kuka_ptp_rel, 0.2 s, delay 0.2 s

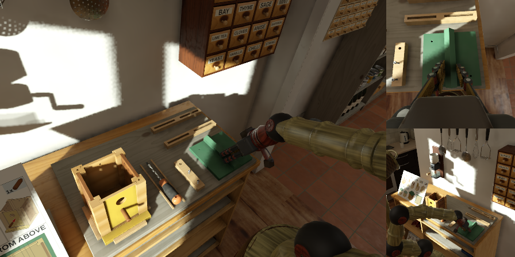R joints 32 -54 64 112 18 31 -31, 395 -173 61, 48 -11 -87, -24 -97 -1, 31. Torso joints 28. Base. Camera 169 435 739, 41 -62 -67, -78 -62 10

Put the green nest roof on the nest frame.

PTP_REL {A1 -3.98, A2 -0.20, A3 -3.81, A4 -0.30, A5 -4.55, A6 3.32, A7 7.79}
GRIP(19.9)
